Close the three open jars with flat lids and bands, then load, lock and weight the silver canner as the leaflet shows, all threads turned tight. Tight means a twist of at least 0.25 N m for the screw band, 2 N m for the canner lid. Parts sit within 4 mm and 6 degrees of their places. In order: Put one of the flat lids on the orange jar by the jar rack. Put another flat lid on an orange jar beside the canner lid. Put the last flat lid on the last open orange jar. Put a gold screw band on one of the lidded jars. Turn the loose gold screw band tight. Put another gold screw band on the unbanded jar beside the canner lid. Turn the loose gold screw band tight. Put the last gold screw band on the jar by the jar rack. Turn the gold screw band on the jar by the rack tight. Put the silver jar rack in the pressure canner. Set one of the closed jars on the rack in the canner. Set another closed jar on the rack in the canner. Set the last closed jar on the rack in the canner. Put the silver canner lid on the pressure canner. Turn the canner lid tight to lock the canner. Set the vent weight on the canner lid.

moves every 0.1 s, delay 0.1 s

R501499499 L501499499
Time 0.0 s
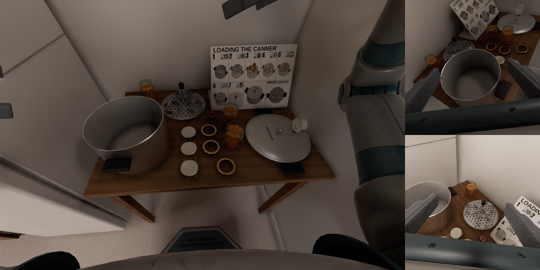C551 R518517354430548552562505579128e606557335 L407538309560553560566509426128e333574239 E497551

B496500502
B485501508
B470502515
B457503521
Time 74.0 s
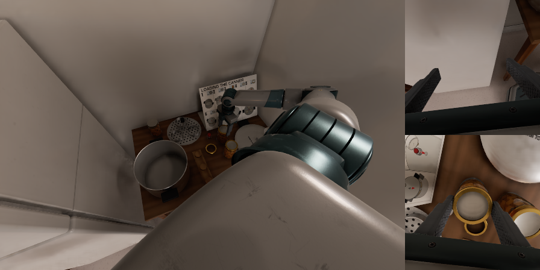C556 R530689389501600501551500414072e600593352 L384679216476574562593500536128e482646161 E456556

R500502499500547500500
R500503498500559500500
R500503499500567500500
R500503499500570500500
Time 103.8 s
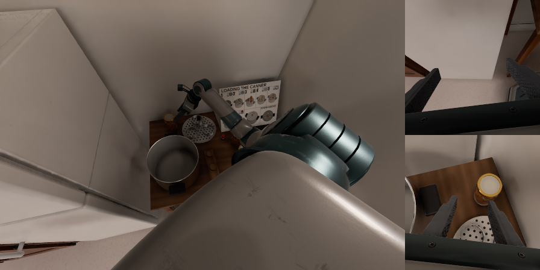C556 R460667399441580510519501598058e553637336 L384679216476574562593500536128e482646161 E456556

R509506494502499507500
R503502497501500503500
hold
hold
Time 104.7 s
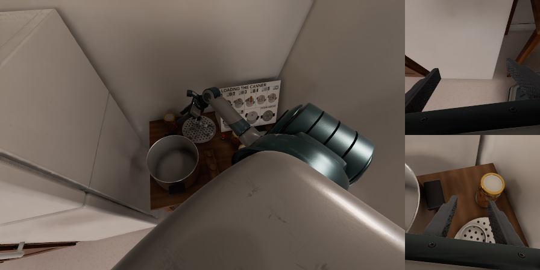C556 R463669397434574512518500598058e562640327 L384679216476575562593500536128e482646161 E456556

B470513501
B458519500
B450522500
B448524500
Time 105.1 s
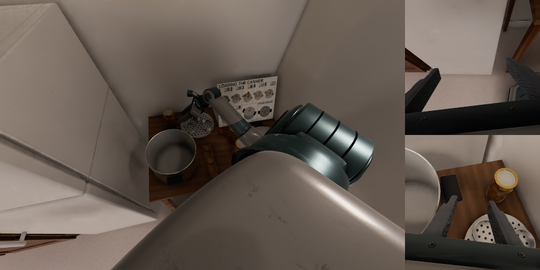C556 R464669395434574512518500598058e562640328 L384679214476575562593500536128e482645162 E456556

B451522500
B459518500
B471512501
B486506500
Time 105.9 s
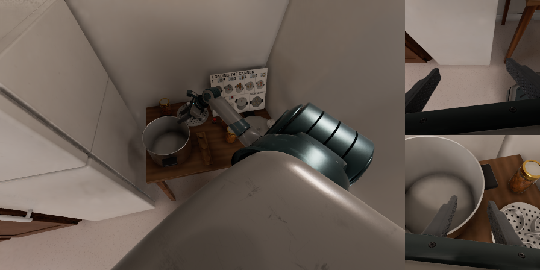C556 R463669397434574512518500598058e562640326 L384679215476575562593500536128e482646160 E456556

hold
hold
hold
hold
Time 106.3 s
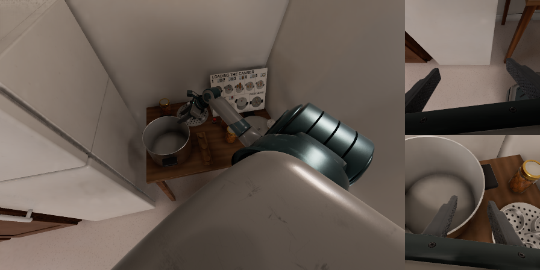C556 R463669397434574512518500598058e562640327 L384679216476574562593500536128e482646162 E456556

R501493503509491495500
R503485505519482490500
R504480510529473485500
R505482513532467482500
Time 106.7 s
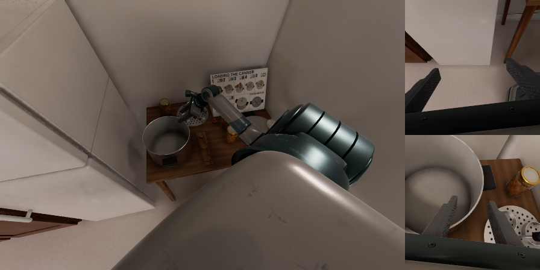C556 R464666398438577514506487599058e563638330 L384679216476575562593500536128e482646161 E456556

R505486517533464479500
R505488520532462478500
R505490521530461477500
R506492522529461476500
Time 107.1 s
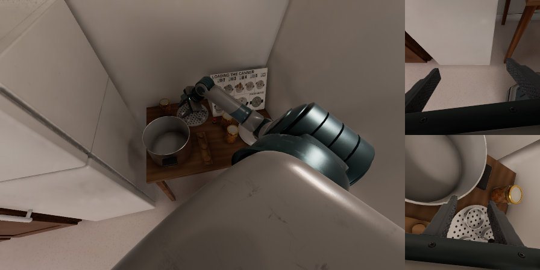C556 R465662404450584521460455580058e567629342 L384679216476575562593500536128e482646161 E456556

R507493521527460475500
R507495522525459474497
R507495522523459473500
R506496523521458472500
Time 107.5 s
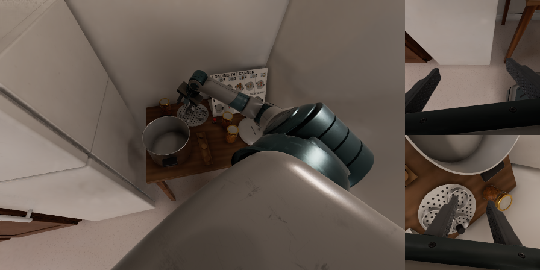C556 R467660413466589529414457528055e566615357 L384679216476575562593500536128e482646161 E456556

R506497522519458471500
R506498523517458470500
R506499522515458469500
R506499522513457469500
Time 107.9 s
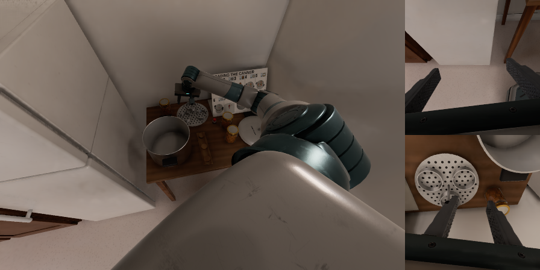C556 R469660420479591535403485482055e562608363 L384679216476575562593500536128e482646161 E456556

R507500522511457468500
R507501523509457467500
R506502522507458467500
R506502522505458466500
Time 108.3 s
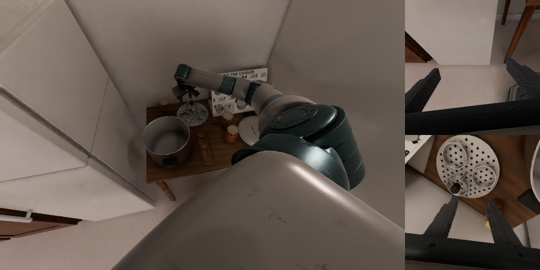C556 R471661428495592540425523437055e555601369 L384679215476575562593500536128e482646161 E456556

R506503521503458465500
R506504521501458465500
R506506521499458464500
R506507521497459464500
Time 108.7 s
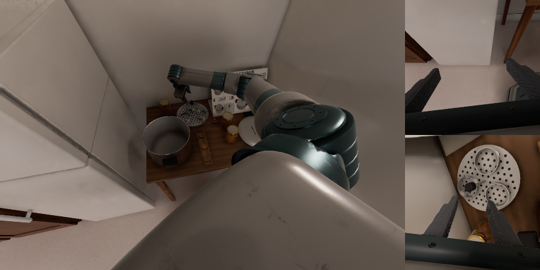C556 R473663435511589544478546414055e545595374 L384679215476575562593500536128e482646161 E456556

R506509520495460464500
R506511519493461463500
R506515517490461463500
R505518515489463463500
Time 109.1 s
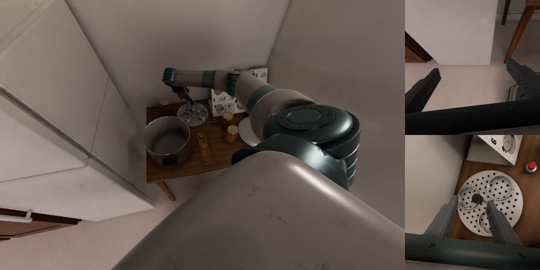C556 R475667443527584548538536415055e534592376 L384679215476575562593500536128e482646161 E456556

R504521512489467467500
R503521508490473472500
R502515504493483482500
R501507501
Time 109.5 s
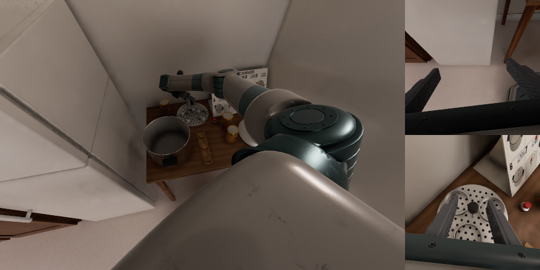C556 R477674447539578549575504434055e521592374 L384679215476575562593500536128e483646161 E456556

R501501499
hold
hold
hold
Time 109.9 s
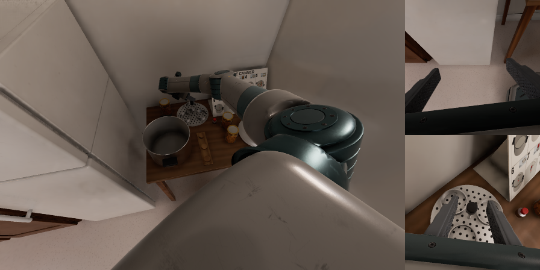C556 R477675447541577550578500437055e518593373 L384679215476574562593500536128e483646161 E456556

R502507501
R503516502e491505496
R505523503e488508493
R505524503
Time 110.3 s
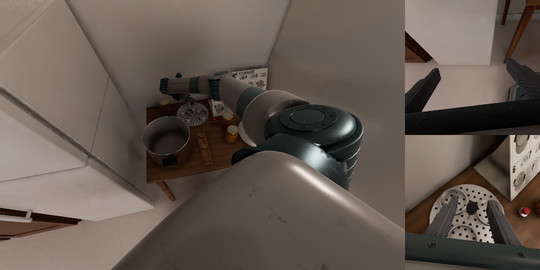C556 R477680448541577550577500437055e516594372 L384679215476575562593500536128e483646161 E456556

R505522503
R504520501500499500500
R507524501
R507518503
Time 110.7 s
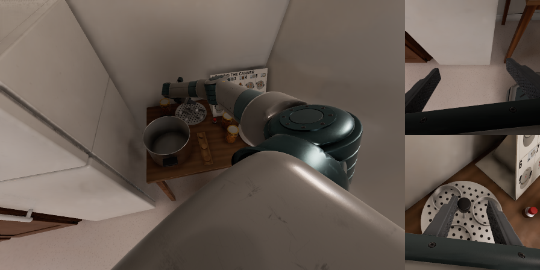C556 R478686450540576551578501437056e513597371 L384680216476574562593500536128e483646161 E456556

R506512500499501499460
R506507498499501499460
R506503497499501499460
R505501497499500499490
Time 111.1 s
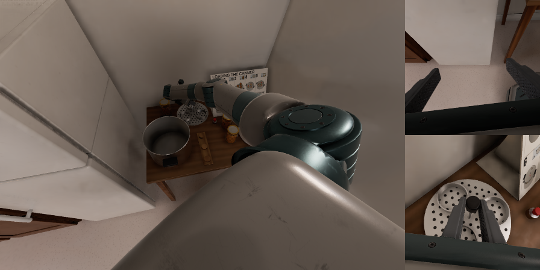C556 R478689450540576551578501438025e511599369 L384680215476575562593500536128e483646161 E456556

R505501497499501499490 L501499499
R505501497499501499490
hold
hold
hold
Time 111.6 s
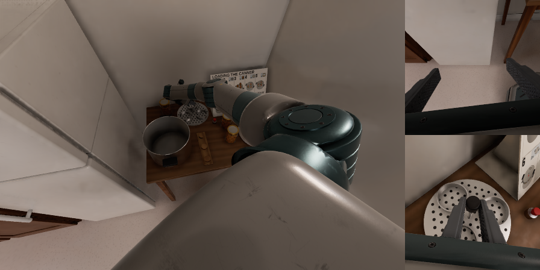C556 R479689450541576550578500437025e511599369 L384680215476574562593500536128e483646161 E456556

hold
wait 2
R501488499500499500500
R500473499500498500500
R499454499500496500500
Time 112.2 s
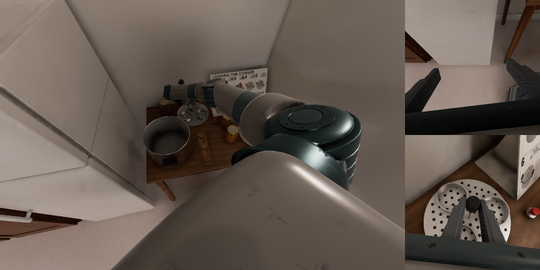C556 R479687450540576550578500438025e514598370 L384679215476575562593500536128e483646160 E456556

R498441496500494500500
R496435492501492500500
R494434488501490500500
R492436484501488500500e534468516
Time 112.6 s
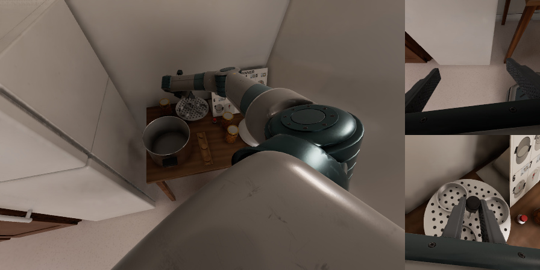C556 R478670448536576553583500444025e523591375 L384679215476574562593500536128e483646160 E456556

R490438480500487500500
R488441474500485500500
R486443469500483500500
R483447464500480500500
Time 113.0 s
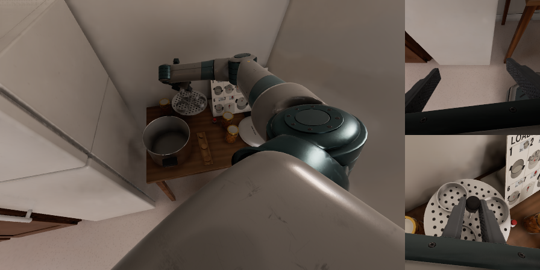C556 R475651441527577558591500458025e535580380 L384679215476575562593500536128e483646160 E456556

R481450461501478500500
R479456456500476500500
R478460453501475500500
R476466448500474500500
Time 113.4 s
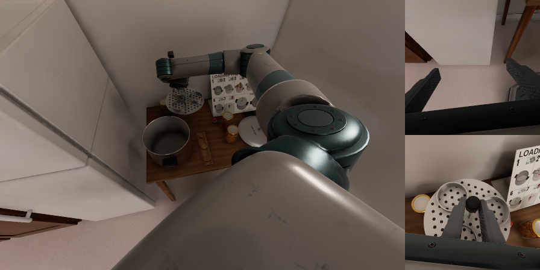C556 R468636429511577563599500483025e544573382 L384679215476574562593500536128e483646160 E456556

R475470446500473500500
R473476443500472500500
R473481441500471500500e507491501
R472488439500470501500e505494500
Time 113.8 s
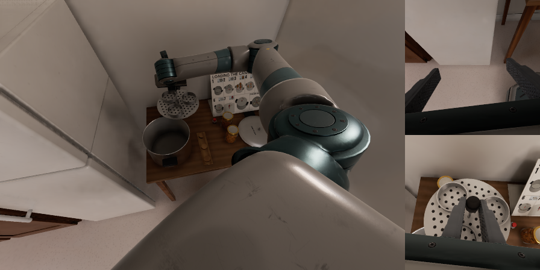C556 R460627411491577564599500514025e549570382 L384679215476575562593500536128e482646161 E456556

R472493438500470501500
R473501438500469500500
R474508438500469500500
R476519442500469500500
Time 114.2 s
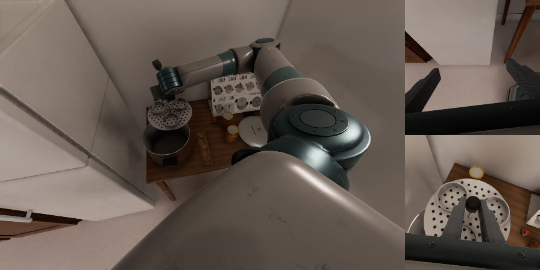C556 R450626391469577556588500548025e550569382 L384679215476575562593500536128e482646161 E456556

R478527448500470500500
R485532461500476500500
R491530474500482500500
R496521486
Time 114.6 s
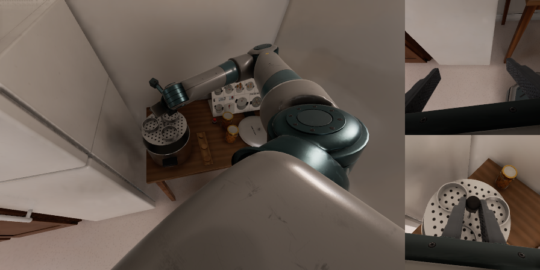C556 R444636375453577544568500573025e551573381 L384679215476575562593500536128e482646161 E456556

hold
hold
hold
R500498499501499501500
hold
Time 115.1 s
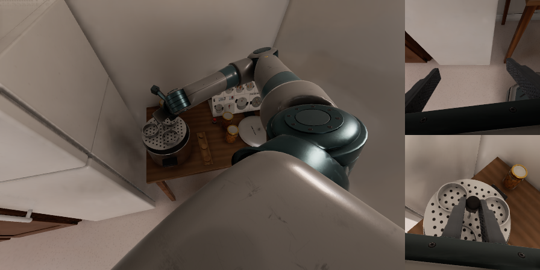C556 R443640373451577541564500577025e552576380 L384679215476575562593500536128e482646161 E456556

R501498499
R501498498500500500500
R502505497500499500500
R504518496500496500500
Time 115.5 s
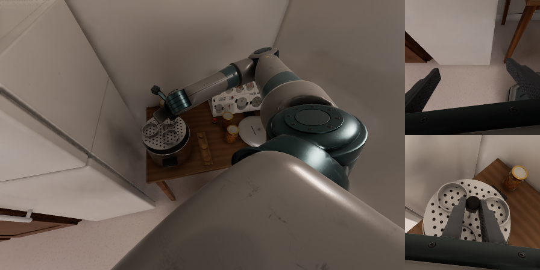C556 R443640373450576541563500578025e553576380 L384679215476575562593500536128e482646161 E456556

R506535496500495499500
R505549497
R503552497
R501548498
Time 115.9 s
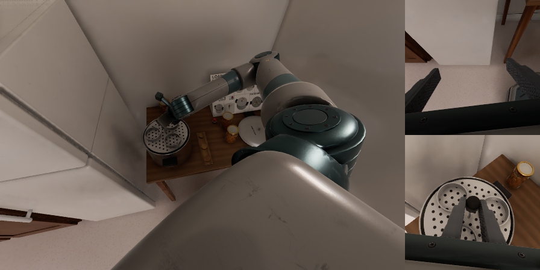C556 R444650373449577538560500580025e555580379 L384679215476575562593500536128e482646161 E456556

R501534498
R501518498
hold
hold
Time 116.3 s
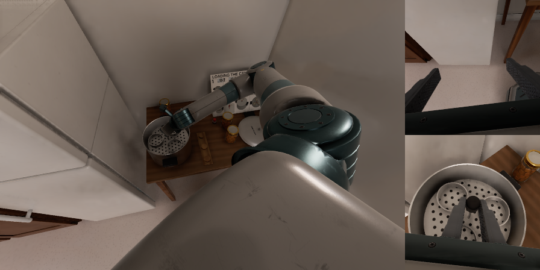C556 R444664373449577538559500580025e554587376 L384679215476575562593500536128e483646161 E456556

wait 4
R500497499
hold
hold
R501497499
hold
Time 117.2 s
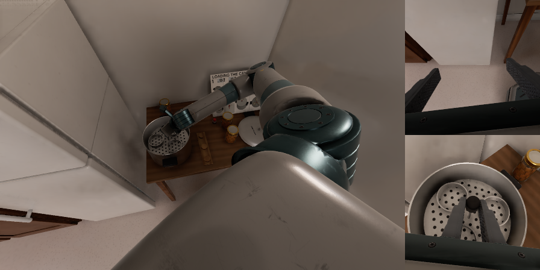C556 R444664373449577538560500580025e554587376 L384679215476575562593500536128e482646161 E456556

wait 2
R500511498500500501500
R500525497
R500540497e494519493
R501546498
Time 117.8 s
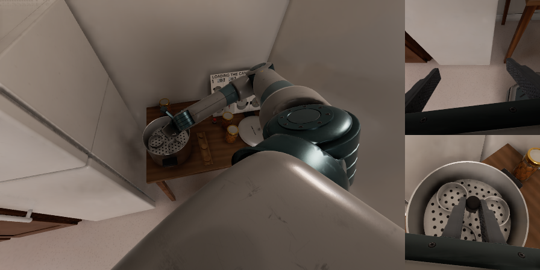C556 R444669373448577538560501580025e553590375 L384679215476575562593500536128e482646161 E456556

R501543499501499500500
R501535498
R501526499
R501520498
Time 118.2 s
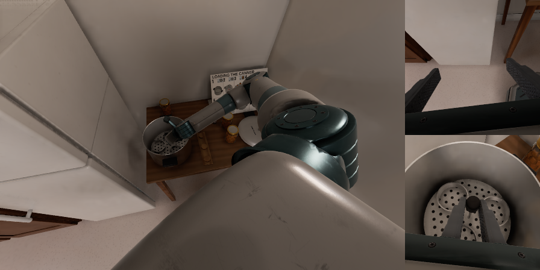C556 R444683372448576538559500581025e552596373 L384680215476575562593500536128e483646161 E456556

R501513498
hold
hold
hold
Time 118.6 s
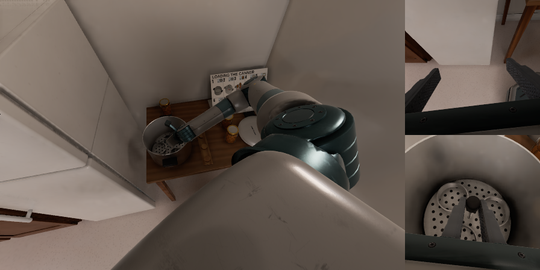C556 R444688372447576538559500581025e551599371 L384680215476575562593500536128e482646161 E456556

hold
R500498499500500500500
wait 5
R501498499
hold
R500499499500500500521
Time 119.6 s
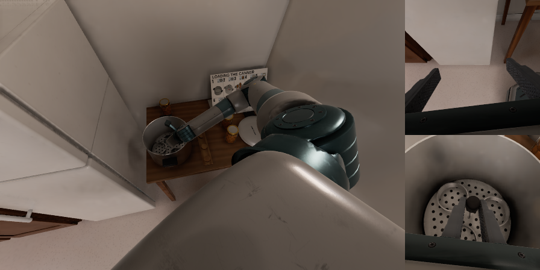C556 R444688372448576538559500581025e551599371 L384679215476575562593500536128e482646161 E456556

hold
hold
hold
R501496499
R501485499
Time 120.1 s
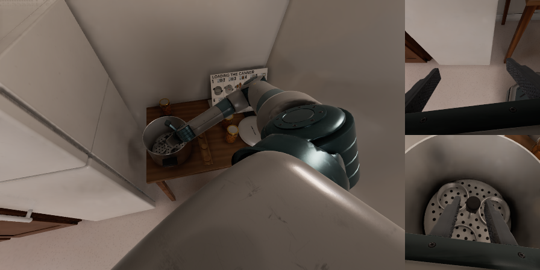C556 R444688372448576538559500581046e551599372 L384680215476575562593500536128e482646161 E456556

R503471500500501500503
R507457502498505499500
R517451507496510498508
R536457516494517497500
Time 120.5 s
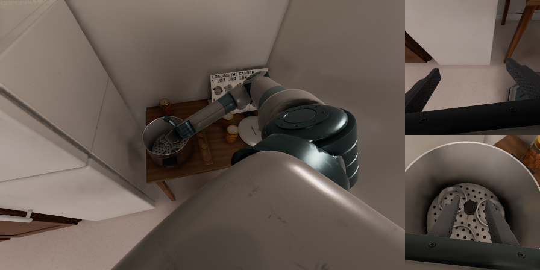C556 R445678373449577539561501579057e553595373 L384680215476574562593500536128e482646161 E456556

R555467525493523496507
R568478531493526496500
R574485533494527496507
R576491534495527497500
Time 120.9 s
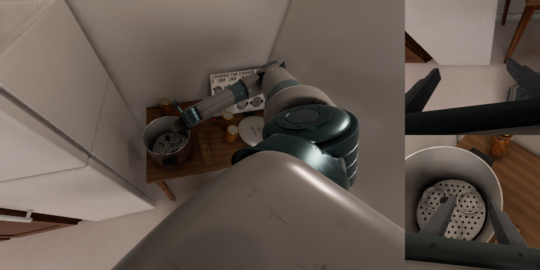C556 R463667382463582544579504561071e563585375 L384680216476574562593500536128e482646161 E456556

R576494534496526497507
R576496535497526497500
R576498534498526497507
R576501534499526497500
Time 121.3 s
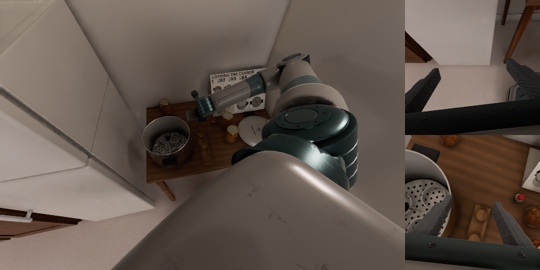C556 R489666394480585548594503534085e578577372 L384679216476574562593500536128e482646161 E456556

R576503534500526498505
R576506534500527498500
R576509533501527498500
R574514532503528498500e515490493
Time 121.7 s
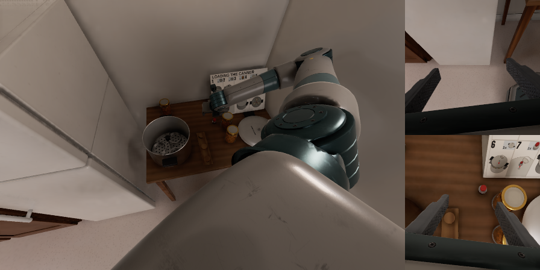C556 R514667406497586551600501503090e590570368 L384679216476574562593500536128e482646161 E456556

R569519529504527498500
R553523522504523498500
R536523514504518498500
R518516506503511499500
